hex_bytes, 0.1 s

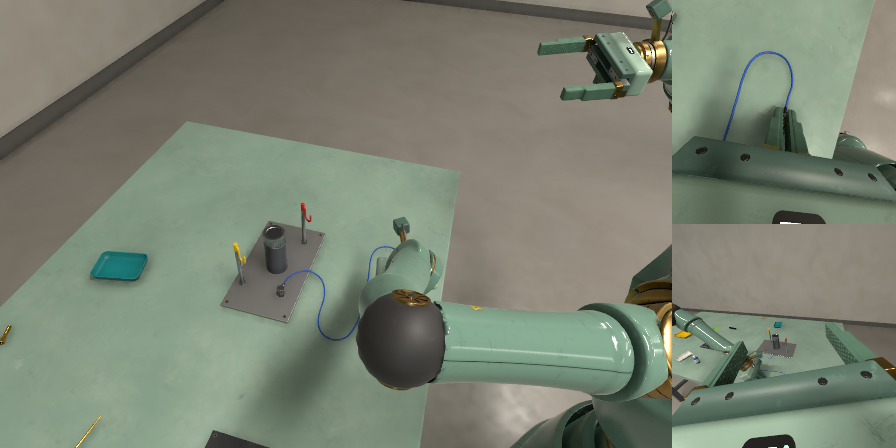R 372 326 714, -99 11 -3, -4 -17 98, 110. L 152 723 599, 7 81 58, 99 0 -12, 5. Base. Camera 738, 2 69 72, 100 -2 0

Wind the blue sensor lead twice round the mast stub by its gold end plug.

8008008008008008000008097FC7F6800800800FFF800800800
